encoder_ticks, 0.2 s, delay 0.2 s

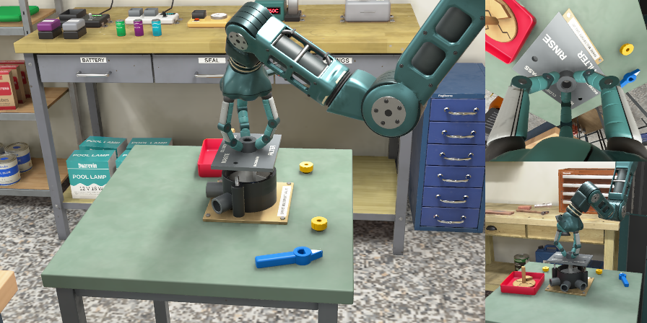R joints -7 22 99 -33 -95 -134, 527 -6 995, 0 0 -100, -64 77 0, 26, tips 0 -20 151, 19 11 151, -19 11 152. Torso joints 789. Base. Camera -54 965 1485, 47 -77 -43, -86 -50 -4
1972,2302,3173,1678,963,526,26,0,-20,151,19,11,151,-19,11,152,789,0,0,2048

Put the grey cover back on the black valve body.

1973,2291,3152,1680,988,542,11,0,0,140,-8,-4,134,9,-5,133,788,0,0,2048
